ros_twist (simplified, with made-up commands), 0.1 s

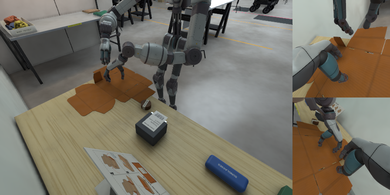R 631 -154 111, 16 10 -98, 77 61 19, 36, tips 22 31 153, 30 86 154, 6 89 154. L 669 -19 37, -1 -1 -100, -80 60 0, 77, tips 21 -9 153, 30 -106 155, 5 -106 155. Base. Camera 1155 769 643, -53 -52 -67, -69 73 -2

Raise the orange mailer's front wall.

right_twist: {linear: {x: -0.165, y: 0.059, z: -0.014}, angular: {x: 0.13, y: -0.15, z: -0.63}}
right_gripper: {position: 0.041}
right_thumb: {thumb_x: 0.000, thumb_y: 0.000, thumb_z: 0.000}
right_index: {index_x: 0.000, index_y: 0.000, index_z: 0.000}
right_middle: {middle_x: 0.000, middle_y: 0.000, middle_z: 0.000}
left_twist: {linear: {x: 0.040, y: -0.021, z: 0.007}, angular: {x: 0.03, y: -0.02, z: -0.72}}
left_gripper: {position: 0.076}
left_thumb: {thumb_x: 0.000, thumb_y: 0.000, thumb_z: 0.000}
left_index: {index_x: 0.000, index_y: 0.000, index_z: 0.000}
left_middle: {middle_x: 0.000, middle_y: 0.000, middle_z: 0.000}
cmd_vel: {linear: {x: 0.000, y: 0.000}, angular: {z: 0.00}}
